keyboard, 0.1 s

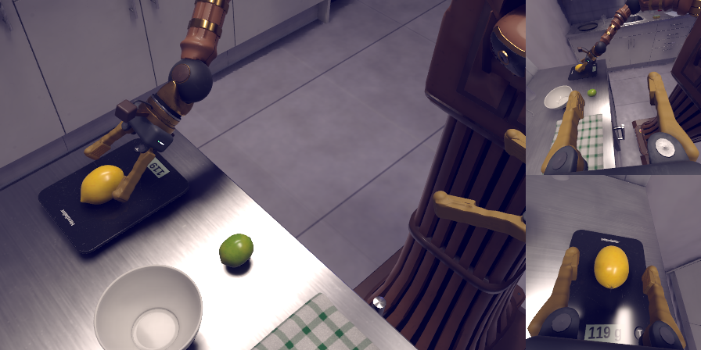R -267 697 606, -69 55 -47, -57 0 82, 100. L 224 436 374, -57 32 76, 76 -13 63, 100. Camera 764, -1 76 65, 100 1 0

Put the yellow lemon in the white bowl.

R> a3 f3 s2
